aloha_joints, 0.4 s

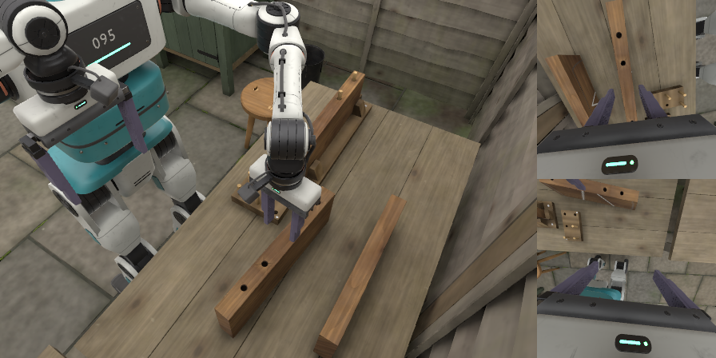R joints 116 46 -82 124 -59 100 -97, 310 -160 1123, 0 0 -100, 0 -100 0, 128. L joints 89 7 -92 62 90 -88 -36, 547 23 934, 0 0 -100, -100 3 0, 57. Torso joints 388. Base. Camera 762 -316 1596, -37 50 -78, 80 60 0
[1.547, 0.115, -1.603, 1.078, 1.566, -1.531, -0.637, 0.44, 2.030, 0.796, -1.439, 2.169, -1.038, 1.754, -1.697, 1.00, 0.388, 0.000, 0.000, 0.000]

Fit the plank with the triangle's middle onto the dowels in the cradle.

[1.498, 0.120, -1.617, 1.078, 1.532, -1.485, -0.638, 0.44, 2.030, 0.796, -1.439, 2.168, -1.038, 1.754, -1.697, 1.00, 0.388, 0.000, 0.000, 0.000]
